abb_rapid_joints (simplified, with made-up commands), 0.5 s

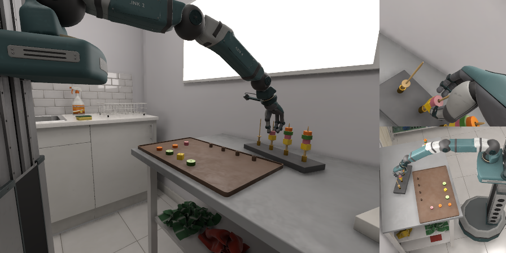R joints -3 82 40 20 0, 832 53 119, 0 0 -100, 100 4 0, 30, tips 15 24 124, 24 69 125, 7 69 126. Torso joints 845. Base. Camera 185 -549 257, 37 92 -16, 93 -37 2
MoveAbsJ [-2.8,82.3,40.3,20.3,0.3], v10, fine, tool0;
g_MoveTo 30.2;
Set_thumb [15.1,23.9,124.5];
Set_index [24.0,69.1,125.3];
Set_middle [6.7,69.2,125.8];
Set_torso [845.4];
Set_base [0.0,0.0,0.0];

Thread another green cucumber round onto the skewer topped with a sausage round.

MoveAbsJ [-2.7,69.1,54.6,19.3,0.3], v150, fine, tool0;
g_MoveTo 39.9;
Set_thumb [15.1,19.0,124.5];
Set_index [24.0,74.1,125.3];
Set_middle [6.7,74.1,125.8];
